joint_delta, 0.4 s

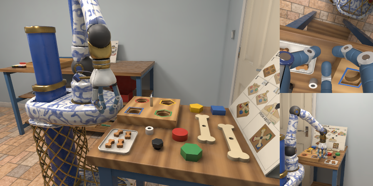R joints -11 5 -57 129 5 48 -127, 286 -219 83, 0 0 -100, 22 97 0, 23, tips 0 -19 146, 17 10 146, -17 10 146. Torso joints 510. Base. Camera 594 -760 336, -29 91 -31, 95 30 -2

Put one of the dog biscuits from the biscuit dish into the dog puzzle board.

R500500500500499500501501t500500500i500500500m501500500 B514486504
